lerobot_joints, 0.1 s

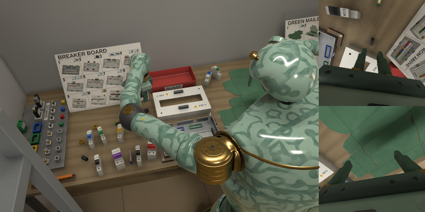R joints 89 73 -77 135 -129 115 -114, 362 -292 952, 0 0 -100, -67 -74 0, 110. L joints 89 26 -77 64 115 -114 -20, 618 206 914, 0 0 -100, 100 -8 0, 28. Torso joints 280. Base. Camera -158 508 1761, 60 -30 -74, -49 -87 -5
{"right_j1.pos": 88.7, "right_j2.pos": 72.8, "right_j3.pos": -77.4, "right_j4.pos": 134.8, "right_j5.pos": -128.6, "right_j6.pos": 114.7, "right_j7.pos": -114.4, "right_grip.pos": 100, "left_j1.pos": 89.2, "left_j2.pos": 26.3, "left_j3.pos": -77.0, "left_j4.pos": 64.5, "left_j5.pos": 115.4, "left_j6.pos": -114.1, "left_j7.pos": -20.0, "left_grip.pos": 25, "t1.pos": 280.5, "forward.pos": 0.0, "left.pos": 0.0, "turn_left.pos": 0.0}

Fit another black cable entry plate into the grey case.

{"right_j1.pos": 88.7, "right_j2.pos": 72.8, "right_j3.pos": -77.4, "right_j4.pos": 134.8, "right_j5.pos": -128.6, "right_j6.pos": 114.7, "right_j7.pos": -114.4, "right_grip.pos": 100, "left_j1.pos": 86.3, "left_j2.pos": 25.6, "left_j3.pos": -76.7, "left_j4.pos": 63.1, "left_j5.pos": 111.7, "left_j6.pos": -110.8, "left_j7.pos": -22.5, "left_grip.pos": 25, "t1.pos": 280.4, "forward.pos": 0.0, "left.pos": 0.0, "turn_left.pos": 0.0}
